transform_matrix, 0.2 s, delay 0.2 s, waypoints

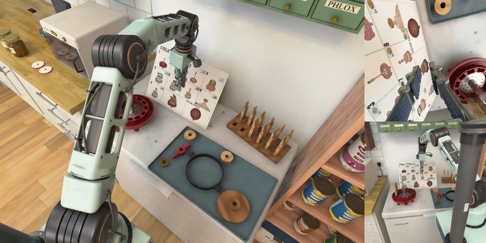R 652 136 194, 0 8 -100, -100 8 0, 21. Base. Camera 27 -236 815, 55 32 -77, 51 -86 1
matrix: -0.083 -0.997 0.003 0.652 -0.994 0.083 0.077 0.136 -0.077 0.004 -0.997 0.194; gripper: 0.021
base: 0.000 0.000 0.000

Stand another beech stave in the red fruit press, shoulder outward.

matrix: -0.391 -0.920 0.027 0.660 -0.917 0.392 0.073 0.074 -0.078 0.003 -0.997 0.191
base: 0.000 0.001 0.000
